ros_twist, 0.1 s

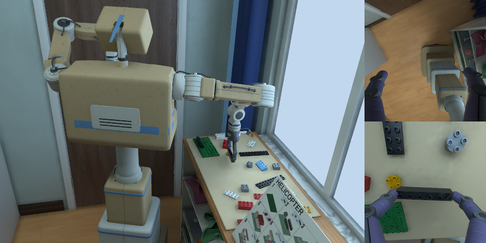R 248 -472 926, 1 0 -100, -97 -23 -1, 88, tips 0 -54 146, 0 52 146. L 373 166 1182, 0 0 -100, 0 -100 0, 126, tips 0 75 146, 0 -74 147. Base. Camera -1206 -382 1857, 88 10 -46, 13 -99 3

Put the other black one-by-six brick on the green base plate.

right_twist: {linear: {x: 0.215, y: 0.175, z: -0.005}, angular: {x: 0.01, y: 0.01, z: 0.18}}
right_gripper: {position: 0.074}
right_thumb: {thumb_x: 0.000, thumb_y: 0.000, thumb_z: 0.000}
right_index: {index_x: 0.000, index_y: 0.000, index_z: 0.000}
left_twist: {linear: {x: 0.009, y: 0.004, z: -0.003}, angular: {x: 0.00, y: 0.00, z: 0.00}}
left_gripper: {position: 0.126}
left_thumb: {thumb_x: 0.000, thumb_y: 0.000, thumb_z: 0.000}
left_index: {index_x: 0.000, index_y: 0.000, index_z: 0.000}
cmd_vel: {linear: {x: 0.000, y: 0.000}, angular: {z: 0.00}}
